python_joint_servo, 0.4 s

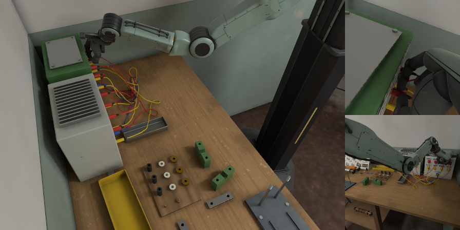R joints 6 48 62 -30 -80 74, 861 -166 162, 33 6 -94, 24 -97 2, 0, tips 22 42 129, 32 67 132, 8 55 74, -14 52 66. Torso joints 651. Base. Camera 646 813 827, -10 -66 -74, -99 15 -1
arm.servo_j([0.098, 0.845, 1.084, -0.523, -1.400, 1.288])
arm.gripper.move(0.000)
arm.move_thumb(0.022, 0.042, 0.129)
arm.move_index(0.032, 0.067, 0.132)
arm.move_middle(0.008, 0.055, 0.074)
arm.move_ring(-0.014, 0.052, 0.066)
torso.move(0.651)
base.move(0.000, 0.000, 0.000)

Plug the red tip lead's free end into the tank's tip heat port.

arm.servo_j([0.104, 0.828, 1.161, -0.513, -1.446, 1.250])
arm.move_thumb(0.021, 0.042, 0.129)
arm.move_index(0.026, 0.068, 0.131)
arm.move_middle(0.008, 0.055, 0.075)
arm.move_ring(-0.014, 0.052, 0.067)
